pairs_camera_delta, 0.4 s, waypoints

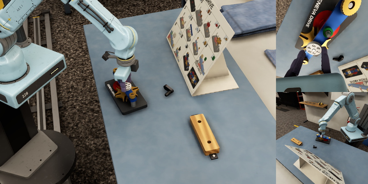R -37 -45 1544, 7 75 66, 32 -64 69, 47. Camera 1064, -7 -75 -66

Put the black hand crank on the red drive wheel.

position x=+57 y=-26 z=-27 rotation rx=-2.0 ry=-18.8 rz=-20.6
